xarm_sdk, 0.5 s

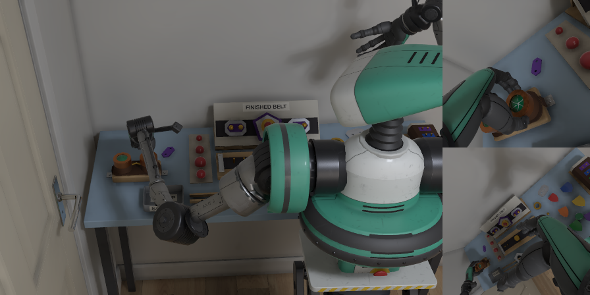R 441 -44 465, 10 91 -40, 57 -38 -73, 96, tips 15 -12 123, 21 106 124, 4 106 125, -13 107 122, -28 104 102. L 462 545 71, 0 1 -100, -99 -11 0, 48, tips 15 -15 124, 24 -78 125, 6 -79 125, -10 -43 56, -22 -42 51. Base. Camera -868 374 1171, 78 -3 -63, -4 -100 0
right.set_servo_cartesian([440.7, -44.1, 464.8, -119.1, -33.6, 11.1])
right.set_gripper_position(850)
right.move_thumb(15.0, -12.1, 123.1)
right.move_index(21.1, 105.7, 124.2)
right.move_middle(4.0, 106.3, 125.3)
right.move_ring(-12.5, 106.7, 121.6)
right.move_little(-28.1, 104.4, 102.2)
left.set_servo_cartesian([461.9, 545.4, 71.1, 179.9, 0.5, -83.9])
left.set_gripper_position(428)
left.move_thumb(15.3, -15.0, 124.3)
left.move_index(23.7, -77.8, 125.2)
left.move_middle(6.0, -78.9, 125.3)
left.move_ring(-9.9, -43.1, 56.1)
left.move_little(-21.8, -41.8, 50.9)
base.move(0.0, 0.0, 0.0)

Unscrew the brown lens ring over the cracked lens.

right.set_servo_cartesian([441.0, -44.2, 464.5, -119.1, -33.6, 11.1])
left.set_servo_cartesian([464.7, 545.5, 74.0, 180.3, 0.0, -17.5])
left.set_gripper_position(297)
left.move_thumb(17.1, -34.0, 121.2)
left.move_index(22.7, -69.8, 124.2)
left.move_middle(6.0, -68.9, 123.3)
left.move_ring(-10.0, -43.5, 56.0)
left.move_little(-21.2, -41.0, 51.6)
base.move(-0.1, 0.0, 0.0)
